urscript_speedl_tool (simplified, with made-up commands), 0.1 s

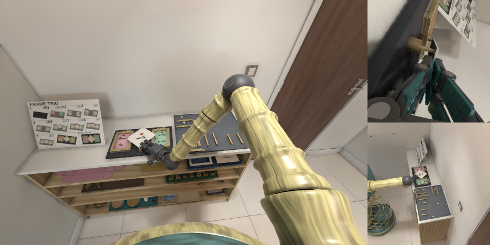R -242 664 577, -77 9 63, -7 -100 5, 2. Base. Head -9 40. Camera 721, 0 65 76, 100 0 0

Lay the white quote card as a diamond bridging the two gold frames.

speedl(in_tool([0.001, -0.004, -0.001, 0.00, 0.00, 0.00]), a=5)
rq_move(254)
set_base([0.000, 0.000, 0.00])
set_head([0.00, 0.00])
